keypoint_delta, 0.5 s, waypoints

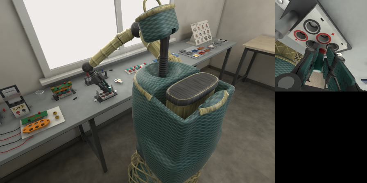R -277 729 1077, 56 82 -15, 27 0 96, 20. Base. Camera 1637, -2 58 82, 100 3 0

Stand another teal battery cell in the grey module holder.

R500501500496500486504500515 B500500500
